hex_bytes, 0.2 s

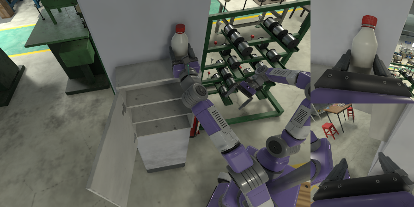R 391 846 632, -72 54 -44, -60 -18 78, 94. L 63 434 603, -15 -17 97, 99 0 15, 63. Camera 2168, -7 79 61, 100 8 0

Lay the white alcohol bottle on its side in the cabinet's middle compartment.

8008008008008008000008457FD80E8008008006F0
